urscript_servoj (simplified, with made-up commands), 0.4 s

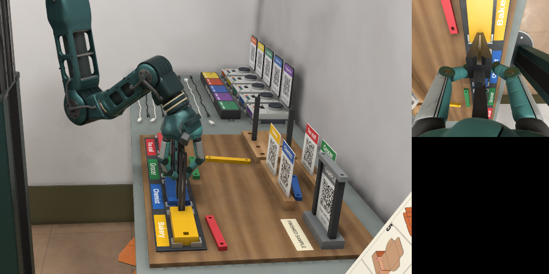R joints 45 4 123 9 -88 169, 343 -240 106, 0 0 -100, -85 52 0, 12, tips 0 -15 152, 13 7 152, -11 7 151. Torso joints 711. Base. Camera 202 -1348 633, 16 92 -36, 99 -16 5
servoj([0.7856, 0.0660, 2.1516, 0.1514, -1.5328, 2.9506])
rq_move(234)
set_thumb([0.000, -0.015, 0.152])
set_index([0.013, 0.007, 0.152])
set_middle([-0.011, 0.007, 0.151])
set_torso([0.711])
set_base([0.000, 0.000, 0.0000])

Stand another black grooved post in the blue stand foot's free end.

servoj([0.7828, 0.0479, 2.1113, 0.1491, -1.4784, 2.9441])
rq_move(255)
set_thumb([0.001, 0.000, 0.144])
set_index([-0.006, -0.008, 0.139])
set_middle([0.003, -0.002, 0.143])
set_base([0.000, 0.000, 0.0001])
